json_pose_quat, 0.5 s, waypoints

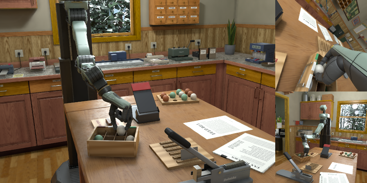R 833 54 85, 18 -10 -98, 55 83 1, 17, tips 20 32 148, 20 82 150, 8 55 75, -14 51 67. Base. Camera 1932 -252 574, -91 32 -27, 34 94 -2
{"arm": {"position": [0.833, 0.054, 0.085], "rotation": [0.102, 0.289, 0.952, -0.024], "gripper": 0.017, "thumb": [0.020, 0.032, 0.148], "index": [0.020, 0.082, 0.150], "middle": [0.008, 0.055, 0.075], "ring": [-0.014, 0.051, 0.067]}, "base": [0.000, 0.000, 0.000]}

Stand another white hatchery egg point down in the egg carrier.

{"arm": {"position": [0.832, 0.054, 0.069], "rotation": [0.104, 0.289, 0.951, -0.023], "gripper": 0.019, "thumb": [0.020, 0.031, 0.149], "index": [0.020, 0.083, 0.150], "ring": [-0.014, 0.051, 0.068]}}
